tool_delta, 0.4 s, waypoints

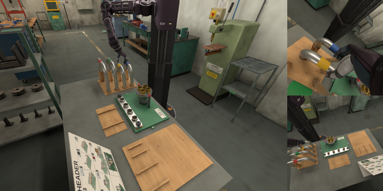R -202 496 1173, -23 97 -11, 86 25 44, 51, tips 12 7 105, 18 71 106, 3 71 105, -10 72 102, -23 73 92. Base. Camera 741, 0 60 80, 100 -1 0

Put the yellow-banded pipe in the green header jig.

R502508535501499498491t500504500i500496500m500495500r500495500l500494500 B500500500
